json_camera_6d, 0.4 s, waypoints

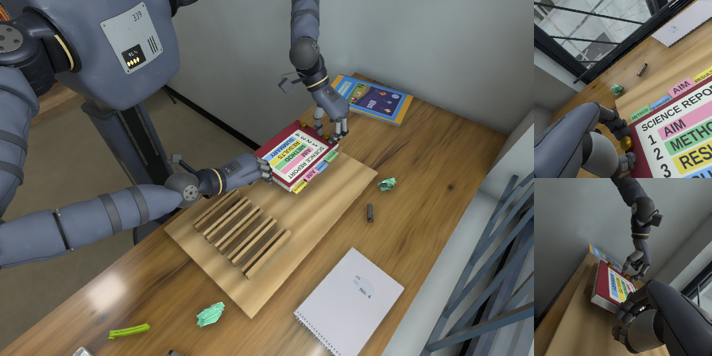R -26 -4 750, 42 30 86, 68 -73 -8, 8, tips 15 35 124, 21 58 125, 4 58 125, -12 59 122, -28 61 109. L 166 -120 805, 2 62 78, -78 -48 40, 25, tips 14 -27 124, 24 -67 125, 7 -67 126, -10 -40 65, -21 -39 59. Camera 630, -3 -62 -78
{"right": {"position": [-0.026, -0.004, 0.750], "rotation": [-0.602, -0.614, 0.511, 0.677, -0.731, -0.080], "gripper": 0.008, "thumb": [0.015, 0.035, 0.124], "index": [0.021, 0.058, 0.125], "middle": [0.004, 0.058, 0.125], "ring": [-0.012, 0.059, 0.122], "little": [-0.028, 0.061, 0.109]}, "left": {"position": [0.166, -0.120, 0.805], "rotation": [-0.627, 0.617, -0.475, -0.778, -0.483, 0.401], "gripper": 0.025, "thumb": [0.014, -0.027, 0.124], "index": [0.024, -0.067, 0.125], "middle": [0.007, -0.067, 0.126], "ring": [-0.010, -0.040, 0.065], "little": [-0.021, -0.039, 0.059]}}

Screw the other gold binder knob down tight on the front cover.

{"right": {"position": [-0.026, -0.004, 0.750], "rotation": [-0.593, -0.620, 0.515, 0.686, -0.723, -0.081], "gripper": 0.009, "thumb": [0.015, 0.035, 0.124], "index": [0.021, 0.058, 0.125], "middle": [0.004, 0.059, 0.125], "ring": [-0.012, 0.059, 0.122], "little": [-0.028, 0.061, 0.110]}, "left": {"position": [0.166, -0.120, 0.804], "rotation": [0.181, 0.767, -0.616, -0.983, 0.152, -0.099], "gripper": 0.024, "thumb": [0.015, -0.027, 0.124], "index": [0.024, -0.067, 0.125], "middle": [0.007, -0.067, 0.126], "ring": [-0.010, -0.040, 0.066], "little": [-0.021, -0.039, 0.059]}}
